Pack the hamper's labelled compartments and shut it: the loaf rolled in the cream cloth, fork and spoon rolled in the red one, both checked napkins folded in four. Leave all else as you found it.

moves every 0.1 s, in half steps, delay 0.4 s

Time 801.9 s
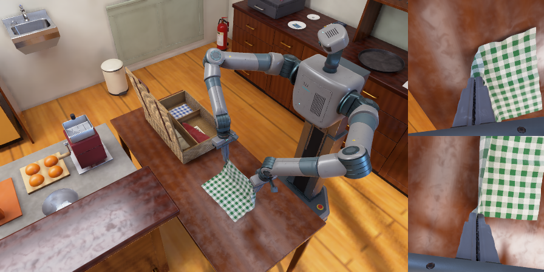C545 R523825519510599486418500443002e508713600 L558824469490597521410500456002e630713422

R536542525e494560523 L538544526502506501500e508552491
R538542526e497564525 L536546525502506501500e508548491
R536542525498500499500e498572528 L536546525502506501500e506552495
R536542525e501572527 L535546524502506501500e515560493
R533542523e501560523 L535546524500506500500e511558491
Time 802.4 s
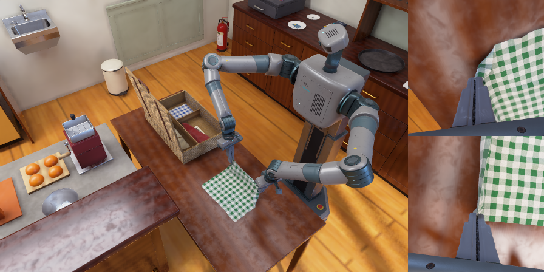C545 R531835525511598484418500443002e505725606 L566834474489597524409500459002e634722419

R528534519e503548514 L530538520e512550494
R521526515 L521530515500504500500e511540495
R513514509 L514516507
hold
L503500502
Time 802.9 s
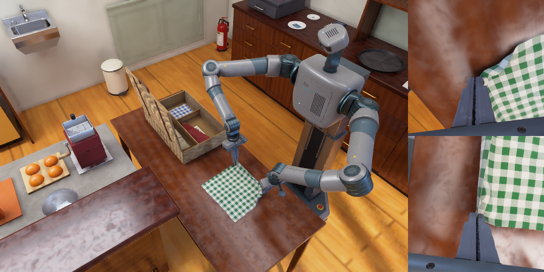C545 R539844530512598483418500443002e505739612 L574844479490596525407500463002e636733417

hold
hold
hold
hold
R501498503
hold
